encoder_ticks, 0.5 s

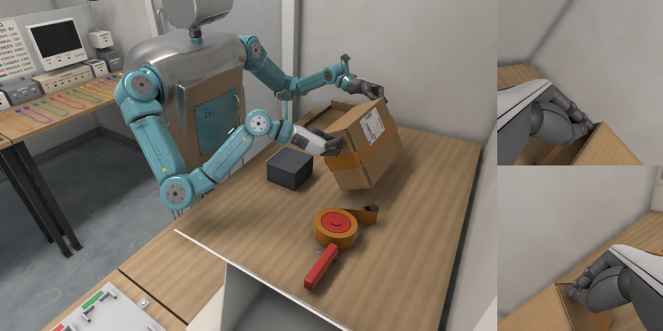R joints 46 14 -40 117 15 -68 117, 569 24 212, 34 90 -27, 87 -41 -28, 0, tips 12 50 120, 21 48 125, 5 54 125. L joints 14 43 8 119 48 -44 97, 575 313 213, 60 -78 -15, -75 -62 22, 0, tips 12 -50 121, 22 -52 126, 4 -54 126. Torso joints 245. Base. Camera 854 -673 645, -54 62 -57, 78 62 -6
2577,2210,1598,3378,2216,1269,3382,0,12,50,120,21,48,125,5,54,125,2208,2542,2140,3405,2598,1549,3150,0,12,-50,121,22,-52,126,4,-54,126,245,0,0,2048

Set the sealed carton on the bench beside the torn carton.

2557,2206,1588,3366,2202,1303,3377,1,13,43,121,23,50,126,3,53,126,2195,2527,2127,3398,2594,1573,3135,0,16,-49,122,21,-44,123,4,-50,124,245,0,0,2048
